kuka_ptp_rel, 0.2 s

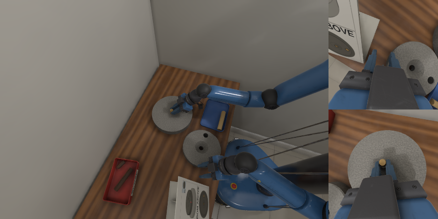R joints -21 21 79 12 -58 -18, 656 52 71, 55 41 -72, 59 -80 0, 19. L joints -3 -27 134 -21 -77 35, 377 278 77, 51 32 -80, 54 -84 0, 37. Torso joints 652. Base. Camera 428 429 861, 31 -39 -87, -86 -51 -8

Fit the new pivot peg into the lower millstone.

R: PTP_REL {A1 0.01, A2 0.03, A3 -0.10, A4 0.02, A5 0.06, A6 -0.02}
R: GRIP(37.5)
